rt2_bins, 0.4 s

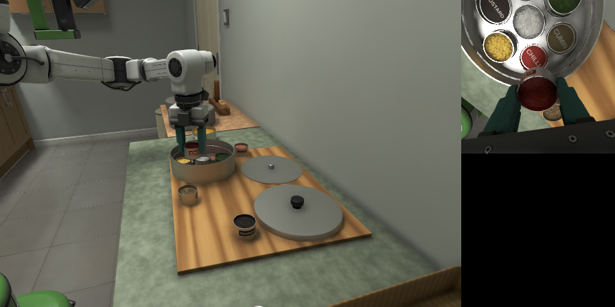R 740 43 123, 0 0 -100, 92 -40 0, 50. Base. Camera 708 -684 429, 18 89 -41, 98 -20 -2

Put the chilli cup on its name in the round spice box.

0 130 139 121 128 128 130 147 128 128 128
